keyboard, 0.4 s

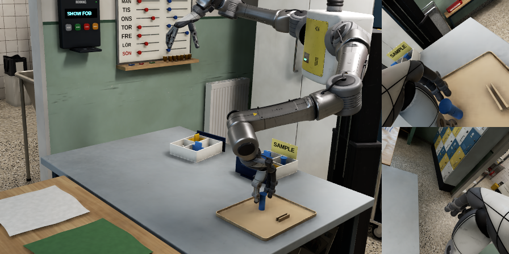R -24 267 2067, 0 100 0, -99 0 -15, 104, tips 9 -10 133, 25 112 135, 7 113 135, -11 113 131. L 241 628 1333, -1 100 0, -64 0 -77, 41, tips 14 -22 134, 26 -79 135, 6 -80 135, -11 -43 71. Base. Camera 676, 1 29 96, 100 -3 0

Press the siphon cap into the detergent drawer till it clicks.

L> x12 thumb 0 -3 0 index 0 5 0 middle 0 5 0
